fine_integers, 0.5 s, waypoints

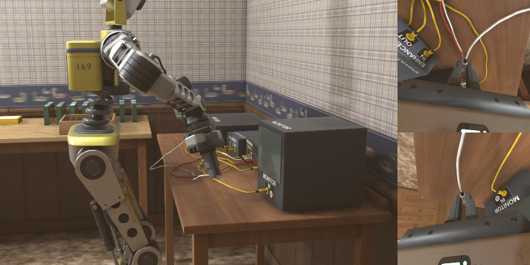R 302 -390 91, 23 -37 -90, 82 57 -2, 10. L 355 215 93, 30 17 -94, -78 61 -14, 10. Base. Camera 9 -1716 489, 18 96 -20, 98 -18 -1
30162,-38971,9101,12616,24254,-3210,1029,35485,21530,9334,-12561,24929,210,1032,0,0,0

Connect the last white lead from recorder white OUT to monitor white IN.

35499,-41614,7902,6597,26190,-2322,0,39206,2657,8728,-7071,26807,-1955,0,6,-3,0
